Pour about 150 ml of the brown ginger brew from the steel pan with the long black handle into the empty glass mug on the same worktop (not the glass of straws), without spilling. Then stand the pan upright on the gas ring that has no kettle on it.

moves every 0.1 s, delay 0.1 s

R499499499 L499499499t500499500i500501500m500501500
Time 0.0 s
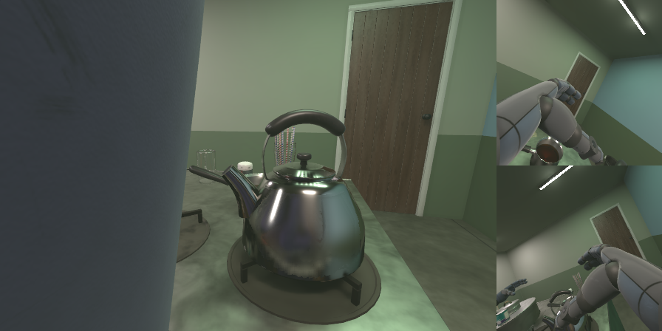C512 R565472255423522560549460577083t517489604i526592607m507592607e575528161 L464470345598520496490533406083t517511604i526408607m507408607e431543311

L500499500501501501500t500489501i500512500m500512500
L502499501502501502500t500488501
L504500503505503504500t500486501i500511500m500511500
L506501506508505506500t500494500i500504500m500504500
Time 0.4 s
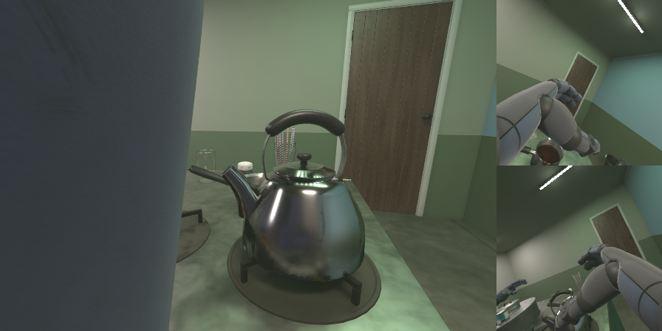C512 R565472255423522560549460577083t517489604i526592607m507592607e575528161 L465471346597522496488535407066t517500605i526419607m507419607e431543311

L509502509510506508500t500495500i500505500m500505500
L511503510512507509500t500498500i500501500m500501500
L513504511513508510500t500491500i500505500m500503500
L513503511514508510500t500499500i500501500m500500499
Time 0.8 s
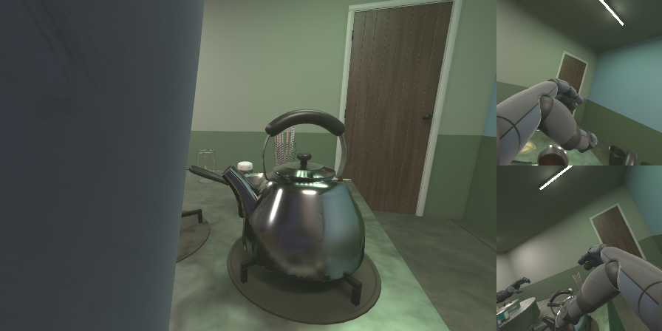C512 R565472255423522560549460577083t517489604i526592607m507592607e575528161 L469472350593535490474547415055t517494606i526423607m507423607e430541314

L513503511514508510500t500492500i500507500m500504500
L513504511514508509500t500503500i500502500m500502500
L513505510514508509500i500501500m500501500
L513505510514508509500
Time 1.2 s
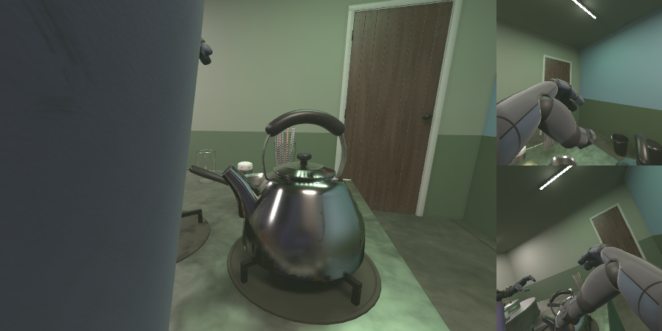C512 R565472255423522560549460577083t517489604i526592607m507592607e575528161 L475475355586550488456557431048t517490606i526427607m507427607e429537318

L513505510514509509500
L513505510514509508500
L513506510514509508500
L513506510514509508500
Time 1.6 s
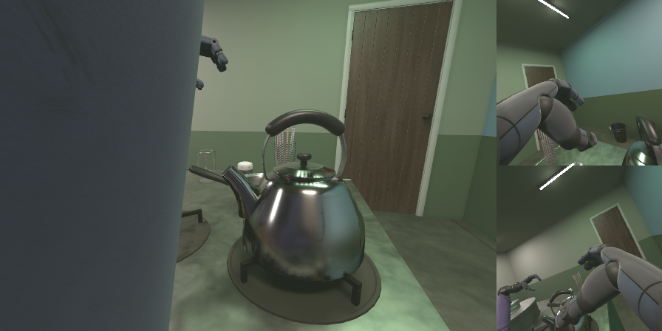C512 R565472255423522560549460577083t517489604i526592607m507592607e575528161 L480478360577563489440563450051t517493606i526426607m507426607e428532323

L512507510514509508500
L512507510515509507500
L512507510515509507500
L512508510514509507500
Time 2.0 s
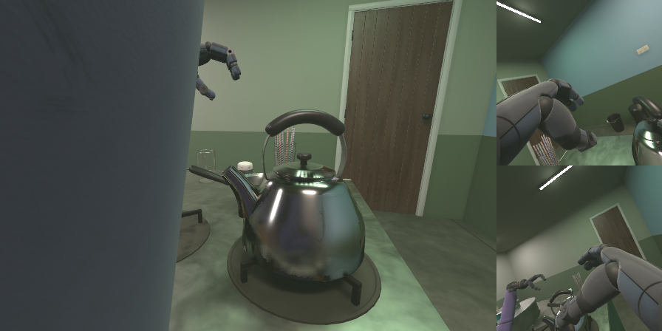C512 R565472255423522560549460577083t517489604i526592607m507592607e575528161 L486482365567574493428564473051t517493606i526426607m507426607e427527327

L511509510514509507500
L511509510514510507500
L510509509515510506500
L509510509515510506500
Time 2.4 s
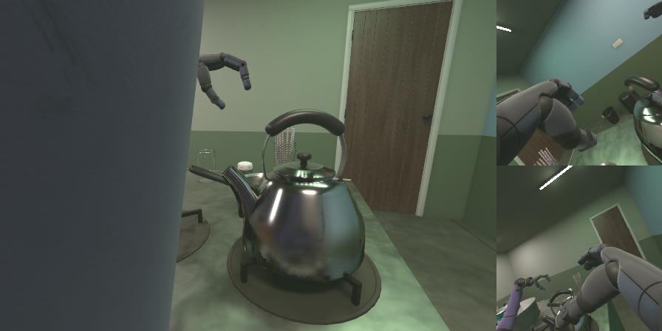C512 R565472255423522560549460577083t517489604i526592607m507592607e575528161 L490486371559581500419558498051t517493606i526426607m507426607e428522331

L509511510514510506500
L508511510514511506500
L507511510514511506500
L507512510514511506500
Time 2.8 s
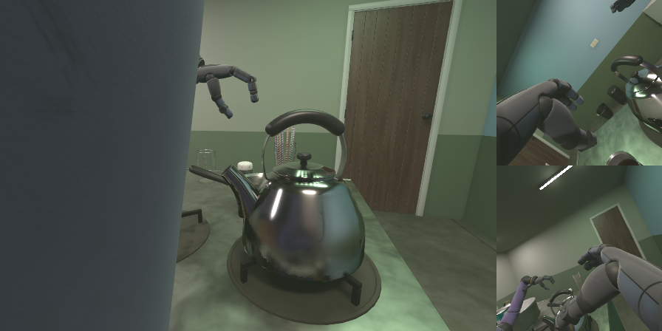C512 R565472255423522560549460577083t517489604i526592607m507592607e575528161 L494492376552585509416549522051t517493606i526426607m507426607e428517335

L505513511514511506500
L504513511514512506500
L503513510513512505500
L502514511513512505500
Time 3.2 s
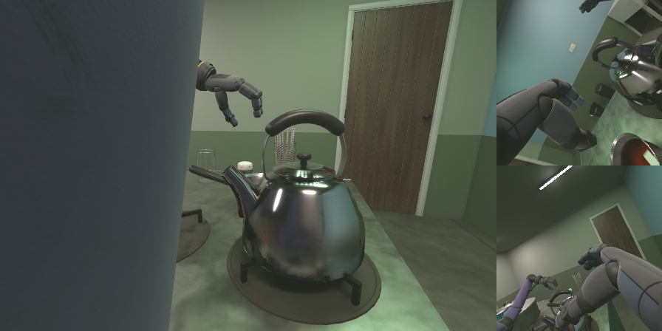C512 R565472255423522560549460577083t517489604i526592607m507592607e575528161 L497498381547587518418535546051t517493606i526426607m507426607e429512338

L500515511513512505500
L498515511513513505500
L497515512513513505500
L496516512513513505500
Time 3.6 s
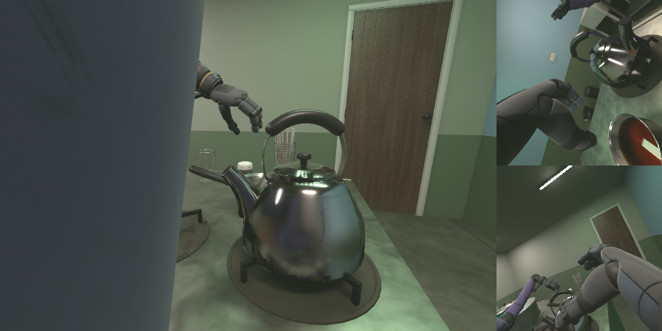C512 R565472255423522560549460577083t517489604i526592607m507592607e575528161 L497505387545586526427519565051t517493606i526426607m507426607e431508340

L493516512513513504500
L491517512512514504500
L489517513512514505500
L487517513512514505500
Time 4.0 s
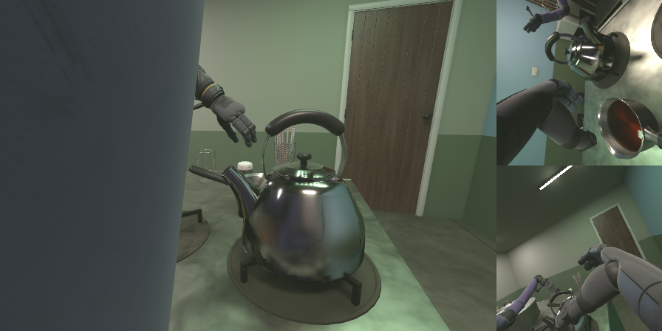C512 R565472255423522560549460577083t517489604i526592607m507592607e575528161 L494513393545583532441501581051t517493606i526426607m507426607e432505342

L484517513512514504500
L482518513511515504500
L479518513511515504500
L475518512510515504500
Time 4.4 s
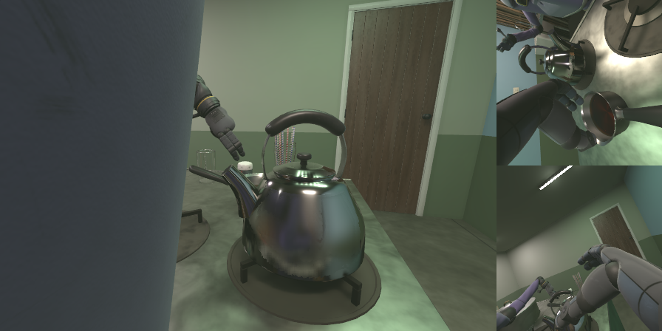C512 R565472255423522560549460577083t517489604i526592607m507592607e575528161 L487521400547580536460484590051t517493606i526426607m507426607e433502343

L475516510509514504500
L478512508508512503500
L483508506506508502500
L488505503503505502500
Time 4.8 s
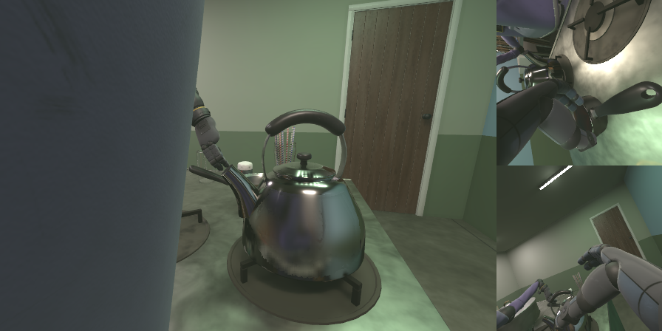C512 R565472255423522560549460577083t517489604i526592607m507592607e575528161 L478528405551578537478471593051t517493606i526426607m507426607e432500344

L494501500
L498499499501501501500
hold
hold
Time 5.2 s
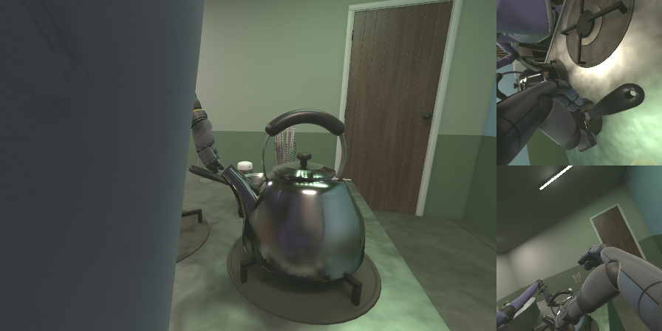C512 R565472255423522560549460577083t517489604i526592607m507592607e575528161 L476529406551578536482468593051t517493606i526426607m507426607e432499344

hold
L499498498
hold
L499497496
L499496496
hold
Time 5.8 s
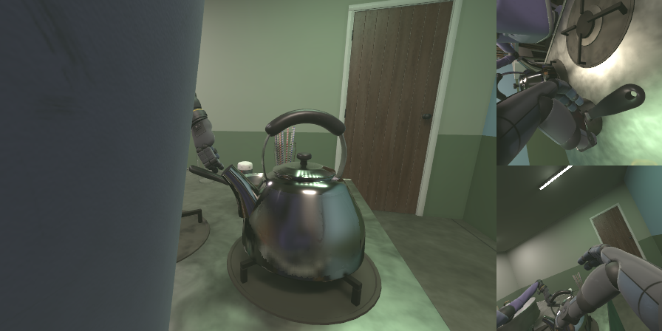C512 R565472255423522560549460577083t517489604i526592607m507592607e575528161 L476529405551578536482468593051t517493606i526426607m507426607e431499344

hold
hold
L503501497500500499500
L506504497
L505514497
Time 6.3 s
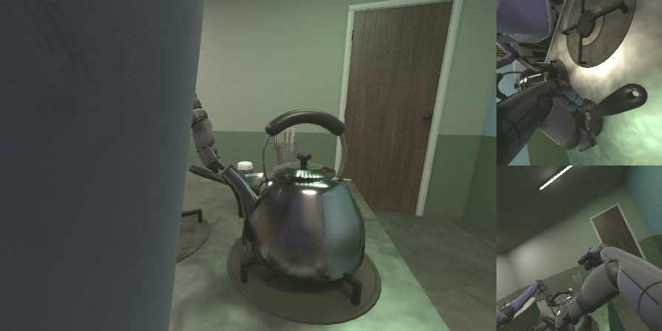C512 R565472255423522560549460577083t517489604i526592607m507592607e575528161 L476530405551578536482469593051t517493606i526426607m507426607e431499343

L501522498
L499527498
L499526497
L499518495
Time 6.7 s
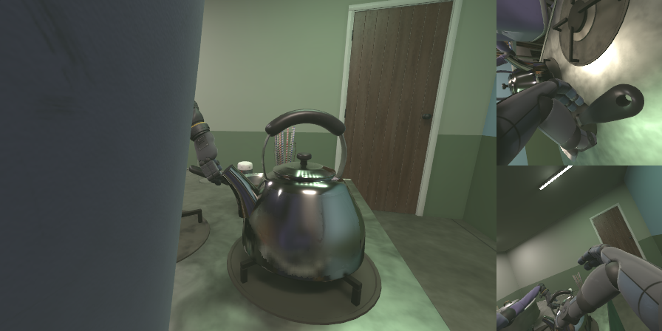C512 R565472255423522560549460577083t517489604i526592607m507592607e575528161 L477540405551578536482469593051t517493606i526426607m507426607e432503343

L498510494
L498503492
L497500490500499500500
L497499487500498500500
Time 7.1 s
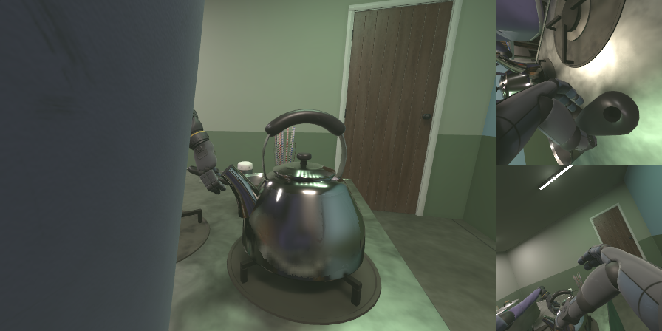C512 R565472255423522560549460577083t517489604i526592607m507592607e575528161 L477544403551578537481468593053t516495606i526426607m507426607e430506341

L496499483500496500500
L497499482500495499500
L498499481500496499500t501498500
L499499481500496500500
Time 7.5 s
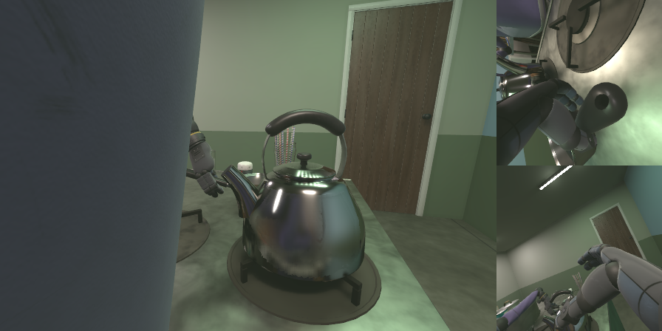C512 R565472255423522560549460577083t517489604i526592607m507592607e575528161 L476544397549578540476468592053t516495606i526426607m507426607e422509337

L499498482500495500500
L500498482500495500500t501498500
L501498482500495500500
L503498482500496499500
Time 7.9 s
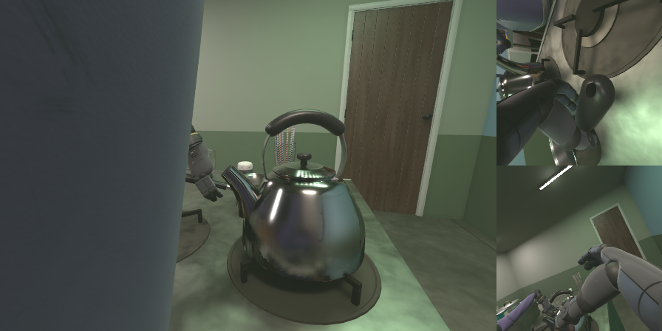C512 R565472255423522560549460577083t517489604i526592607m507592607e575528161 L475544390546578543470468590052t517494605i526426607m507426607e416514331

L503498482500496499500
L504498482499495500500
L505498483499495500500
L505498485500496500500t499498500
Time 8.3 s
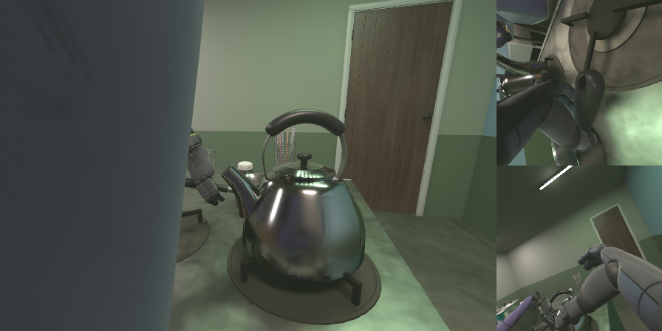C512 R565472255423522560549460577083t517489604i526592607m507592607e575528161 L477544383543578546463469588052t518494605i526426607m507426607e413518327

L505499487500497500500
L504498490500498500500
L502498494
L500495499
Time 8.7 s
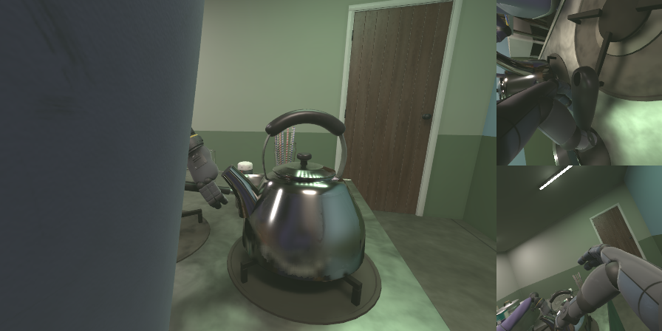C512 R565472255423522560549460577083t517489604i526592607m507592607e575528161 L479544378540578548460469586051t517493605i526426607m507426607e412521324

L498492503500499499500
L498487506499499495500t499499500
L500484506498499491500t500501500
L502484506497500487500
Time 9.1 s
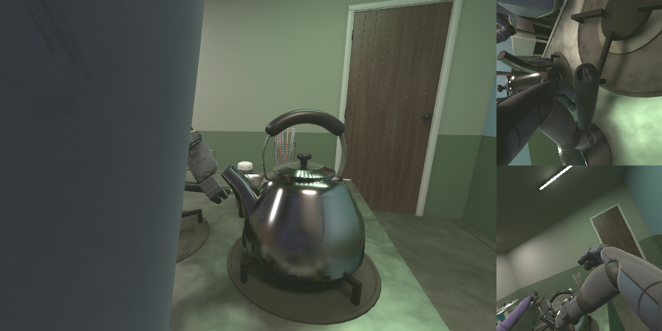C512 R565472255423522560549460577083t517489604i526592607m507592607e575528161 L478541380544577547457472586050t517492605i526426607m507426607e412520324

L504487505497499485500
L505489505497499484500
L505492504497499484500
L505493504496499484500
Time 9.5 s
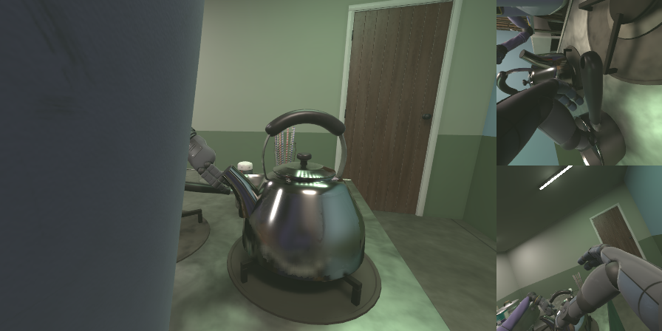C512 R565472255423522560549460577083t517489604i526592607m507592607e575528161 L481536383559567544452486586051t517493605i526426607m507426607e415523324

L505493504496499485500
L504494503498500489500
L503496501499500493500
hold
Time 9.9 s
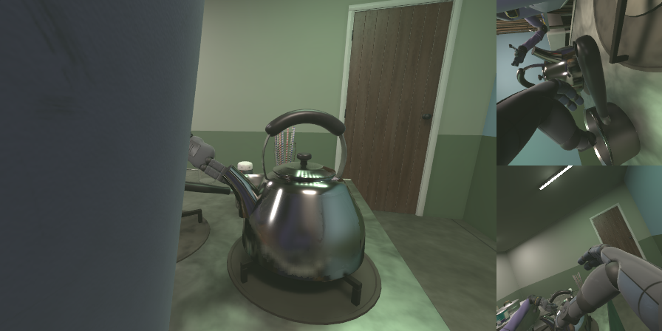C512 R565472255423522560549460577083t517489604i526592607m507592607e575528161 L483533385571557542450499586051t517493605i526426607m507426607e418527323

hold
hold
L499504497t500495500i500505500m500505500
L498510495500501500500
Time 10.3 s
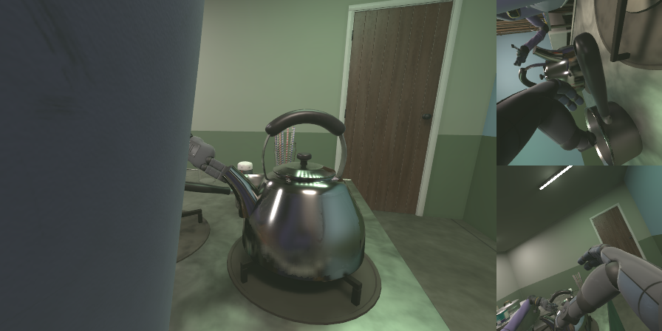C512 R565472255423522560549460577083t517489604i526592607m507592607e575528161 L483533385572556542450500586051t517493605i526426607m507426607e419528323

L498515494500502500500t500495500i500505500m500505500
L498516495500502500500t500496500i500505500m500505500
L499513496t500499500i500501500m500501500
L499508498t500491499i500507498m500503499
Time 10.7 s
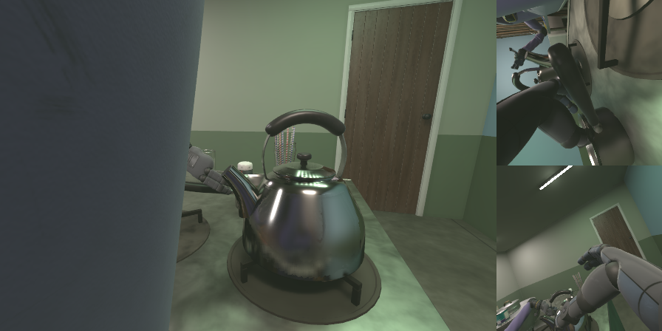C512 R565472255423522560549460577083t517489604i526592607m507592607e575528161 L482540383573556540451500587038t517487606i526433607m507433607e419530321

L499503499t500498500i500502500m500502500
Lt501491499i500508499m500504500
Lt500502500i500500501m500500501
Li500499500m500499500
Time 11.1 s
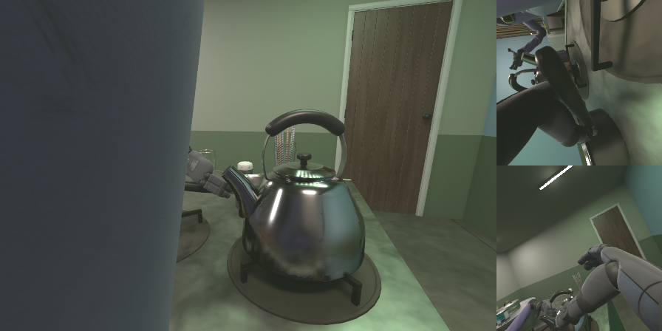C512 R565472255423522560549460577083t517489604i526592607m507592607e575528161 L482542383573556540451500587028t517481605i526437606m507437606e419530320

L500498498
hold
L499501498t500496500i500505500m500505500
L497505498i500505500m500505500
L497506498t500496500i500505500m500505500
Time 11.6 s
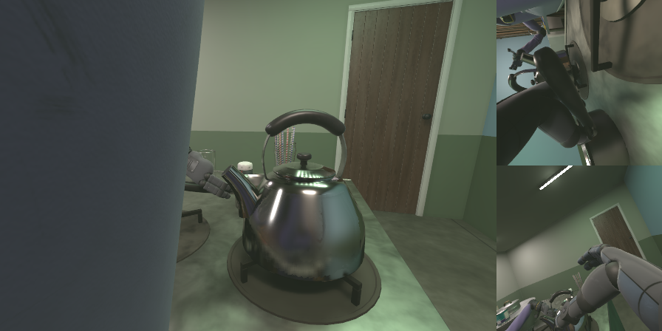C512 R565472255423522560549460577083t517489604i526592607m507592607e575528161 L482543383573556540452500587029t517483605i526438606m507438606e419531320

Lt500501500i500505500m500505500
Li500505500m500505500
Li500505500m500505500
Li500505500m500505500
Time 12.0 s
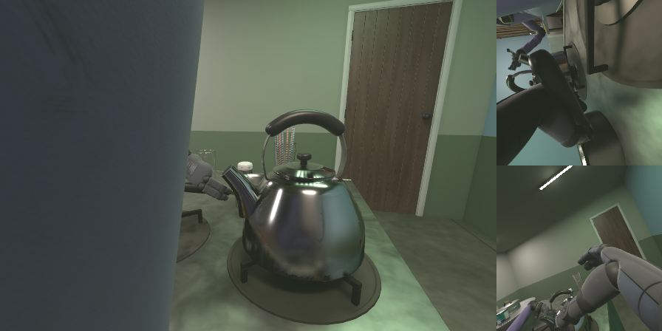C512 R565472255423522560549460577083t517489604i526592607m507592607e575528161 L482544383573556540451500587023t516483605i526444606m507444606e419531319

Li500505500m500505500
Li500505500m500499500
Li500506500
hold
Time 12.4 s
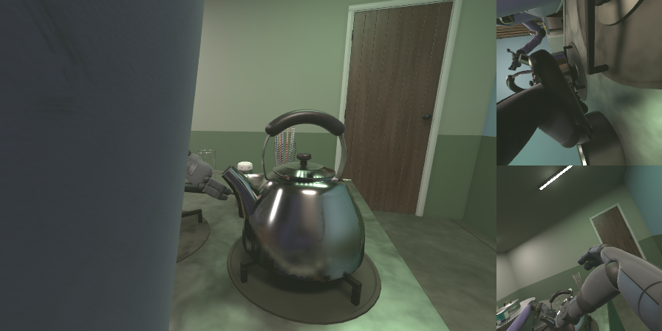C512 R565472255423522560549460577083t517489604i526592607m507592607e575528161 L482544383573556540452500588021t516484605i526447607m507447607e419531320

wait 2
Li500506499
hold
Lt500497500i500502499m500502499
Lt501483497i500511495m500507497
Lt503469491i500520490m500512495
Lt505461483i500526484m500516493
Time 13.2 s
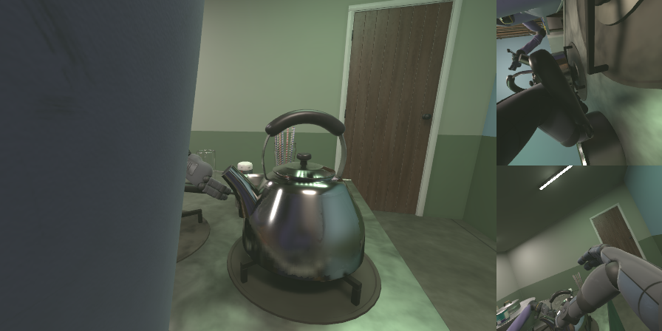C512 R565472255423522560549460577083t517489604i526592607m507592607e575528161 L482544383573556540452500588017t517481605i526448606m507448606e419531320

hold
Lt504461482i500526484m500515493
hold
L499500499
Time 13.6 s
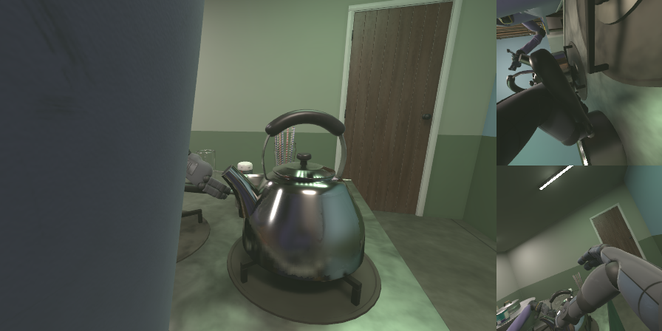C512 R565472255423522560549460577083t517489604i526592607m507592607e575528161 L482544383573555540452500588014t518479605i526450606m507450606e419531320

L499498499
L499494499
L499488499
R499498498 L499480499
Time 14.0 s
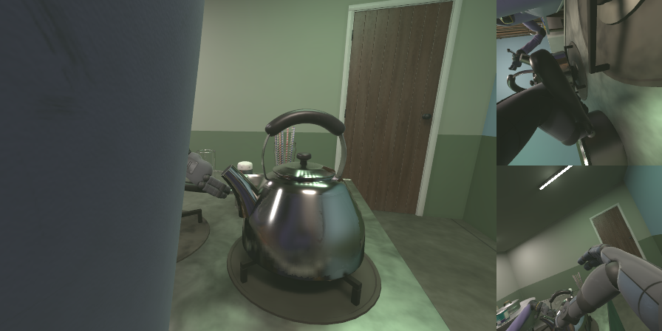C512 R565472255423522560549460577083t517489604i526592607m507592607e575528161 L482543383572556540452500588013t518479606i526450606m507450606e419531320

L500474499
L500473499
L499478499
L499486499t501461481
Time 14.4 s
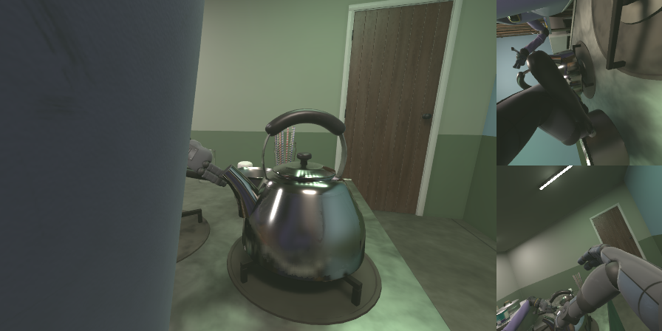C512 R565472255423522560549460577083t517489604i526592607m507592607e575527160 L482535383572558540452500587013t519480606i526451606m507451606e418528321

hold
hold
L499496498502500497500
hold
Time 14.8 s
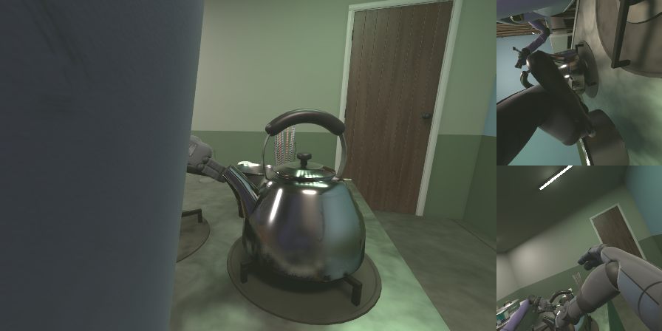C512 R565472255423522560549460577083t517489604i526592607m507592607e575527160 L482533383572557539452500587013t519479605i526451606m507451606e418527322

L499496498502500497500
hold
L499496498502500497500
L499495498502500496500t500462482m500514494
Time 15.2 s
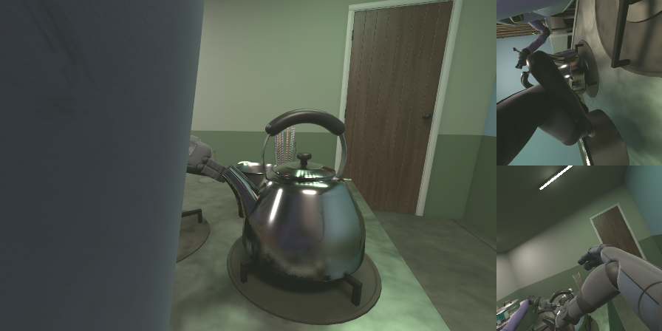C512 R565472255423522560549460577083t517489604i526592607m507592607e575527160 L481533383572556540452500587013t519479605i526451606m507450606e418528322

L499491498502500496500
L498486498502500496500
L498480499502499496500
L498476500502498496500
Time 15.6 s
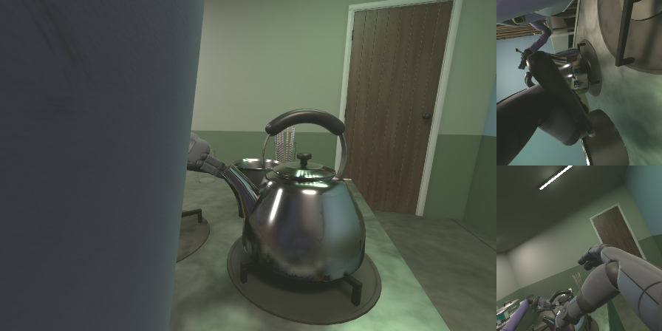C512 R565472255423522560549460577083t517489604i526592607m507592607e575527160 L481530383574554541451501587013t518479605i526451606m507451606e418528322

L498471502502497496500
L498468504502494496500
L499468508502490496500
L499471513502487497500
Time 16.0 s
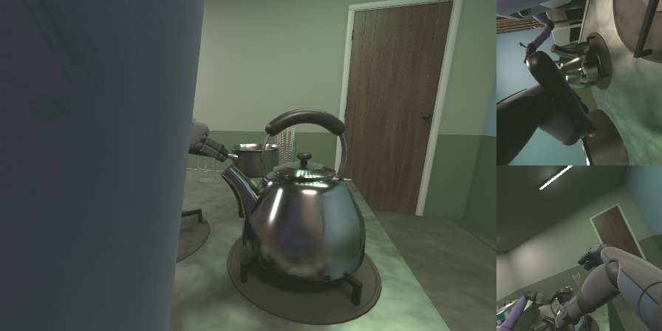C512 R565472255423522560549460577083t517489604i526592607m507592607e575527160 L481519384572552546445501584013t518479605i526451606m507451606e418526324

L500476516502485498500
L501480516502484498500
L501482517502483498500t499462482m500513494e498494504
L502484518502483497500e498494504
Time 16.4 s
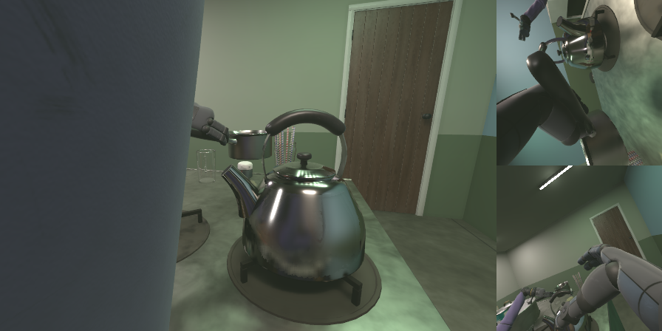C512 R565472255423522560549460577083t517489604i526592607m507592607e575527160 L481511392560552561428502569013t518479605i526451606m507451606e418523325

L502487518502484497500e501495505
L503489519502484497500e504497505
L503490520502484498500e505496506
L504491520502484497500e505495506
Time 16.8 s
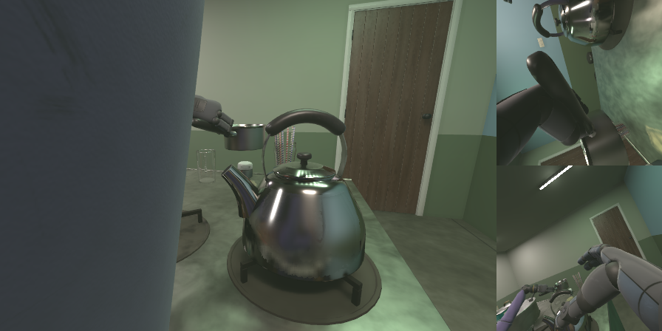C512 R565472255423522560549460577083t517489604i526592607m507592607e575527160 L482507402544552573414503550013t518479605i526451606m507451606e417520327

L504493521502484497500e506495507
L504495522502484497500e507495508
L504496522502484497500e508495508
L504496520502485497500e508496507
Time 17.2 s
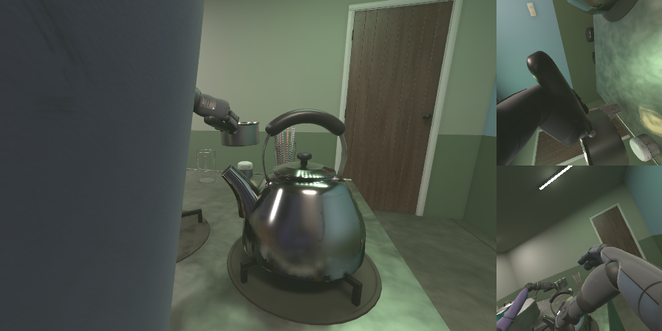C512 R565472255423522560549460577083t517489604i526592607m507592607e575528160 L483506412527552581404506528013t518479605i526451606m507451606e419518330

L499496517503488497500e507497506
L493498514503491496500e505501502
L488500510502493495500e503505499
L485500505502496495500e502507497
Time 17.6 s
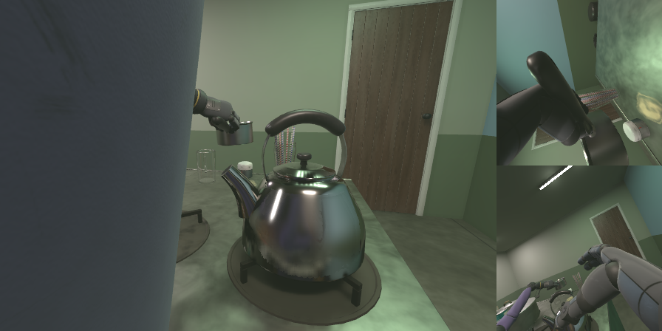C512 R565472254423522560549460577083t517489604i526592607m507592607e575528160 L482506420516552584401511512013t518479605i526451606m507451606e421516332

L487499501503499496500e501508496
L490498499t498462481e501506497
L495498498503500499500e501503499
Le501500500
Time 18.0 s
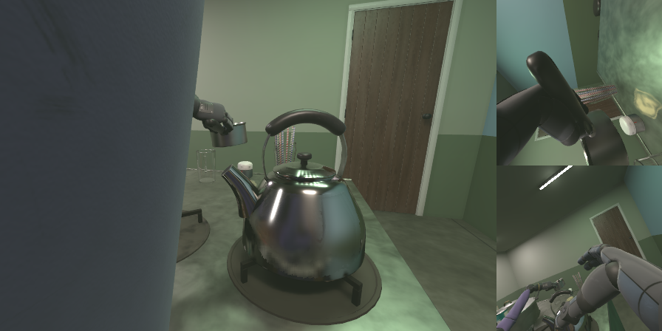C512 R565472254423522560549460577083t517489604i526592607m507592607e575528160 L477508422516551584402515510013t517479605i526451606m507451606e421519330

hold
hold
L499496497
L498495498503500499500
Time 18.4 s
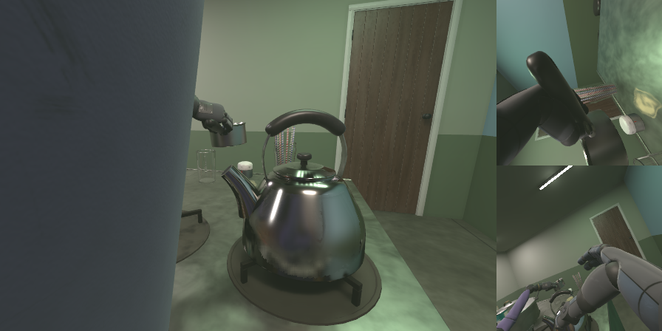C512 R565472255423522560549460577083t517489604i526592607m507592607e575528160 L477508422516551584402515510013t517479605i526451606m507451606e420519330

L496495498503500497500
L496494498502500495500
L495494498501499494500
L494493498502499493500
